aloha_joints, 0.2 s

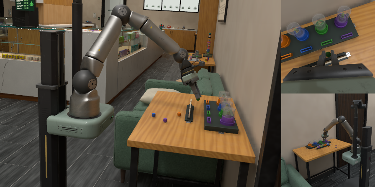R joints 117 -29 136 107 2 27 -143, 572 199 113, 48 -11 -87, -22 -97 0, 17. Torso joints 440. Base. Camera 588 -1315 488, -20 95 -25, 97 22 6
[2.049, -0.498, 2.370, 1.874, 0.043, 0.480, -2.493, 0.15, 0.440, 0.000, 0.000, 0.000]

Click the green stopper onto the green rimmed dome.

[2.176, -0.570, 2.418, 1.689, 0.121, 0.568, -2.590, 0.07, 0.441, 0.000, 0.000, 0.000]
